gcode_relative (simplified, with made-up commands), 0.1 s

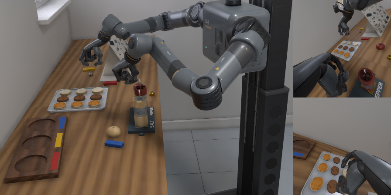R 598 -334 1028, 7 19 -98, 86 -50 -4, 12, tips 17 26 107, 26 67 109, 6 43 74, -13 40 66. L 483 -61 1029, -16 -12 -98, -73 69 3, 3, tips 17 -32 107, 25 -58 109, 6 -45 63, -13 -42 57. Base. Camera 751 1387 1610, -21 -89 -41, -97 25 -6

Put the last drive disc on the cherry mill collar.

T1 G91 G1 X0.0 Y0.0 Z0.0 A0.0 B0.0 C0.0 S12.4
T2 G91 G1 X-8.4 Y-7.1 Z3.6 A0.2 B0.1 C-1.1 S0.0
